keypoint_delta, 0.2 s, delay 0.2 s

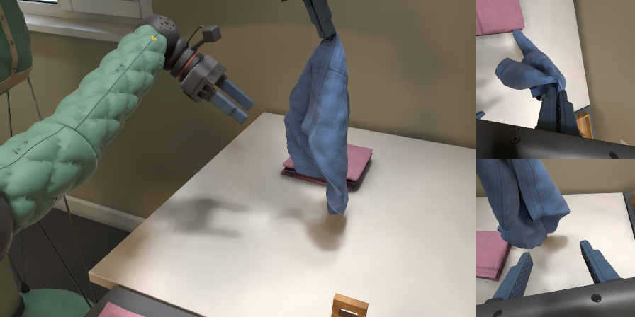R 11 335 821, 78 61 -17, -18 -4 -98, 67. L 158 187 840, 42 91 -7, 58 -32 -75, 3. Base. Camera 622, 0 47 88, 100 0 0

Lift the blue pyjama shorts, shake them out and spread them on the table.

R531522545523464443499468475 L500500500498501504503498498 B500500500
